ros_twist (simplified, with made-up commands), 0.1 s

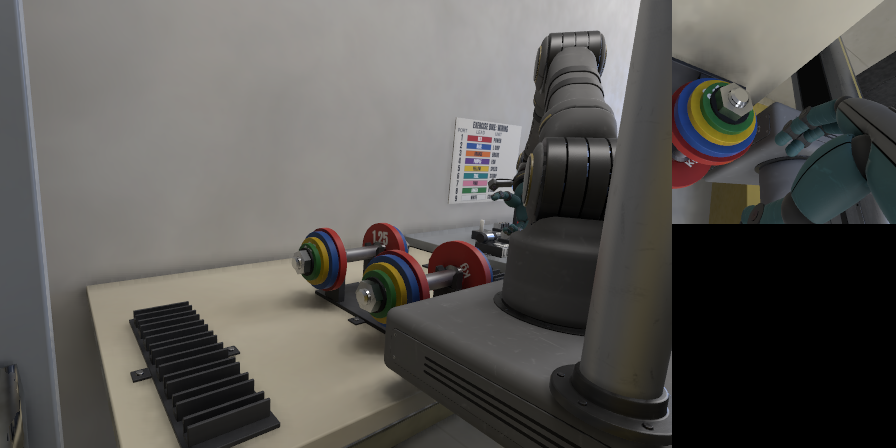R 269 -197 201, -1 100 0, -57 -1 -82, 54, tips 12 6 104, 20 73 105, 6 73 105. Base. Camera -157 498 301, 80 -57 -18, -57 -82 4

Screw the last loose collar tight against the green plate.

finished: true
